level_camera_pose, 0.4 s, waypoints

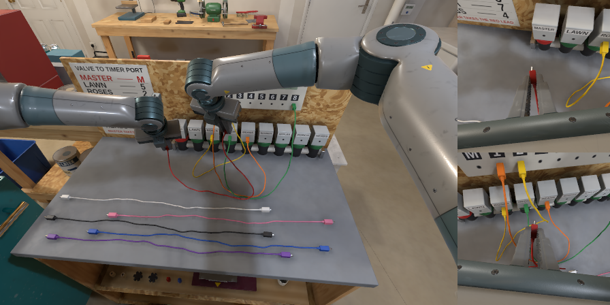R -8 428 552, 19 87 46, 93 -1 -38, 13. L -227 516 560, -11 87 48, 98 0 22, 12. Base. Head 4 44. Camera 667, 0 70 72, 100 0 0
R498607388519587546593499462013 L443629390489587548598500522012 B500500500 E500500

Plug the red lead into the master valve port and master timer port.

R479600405505587550600500490000 L444634402503587550600500494000
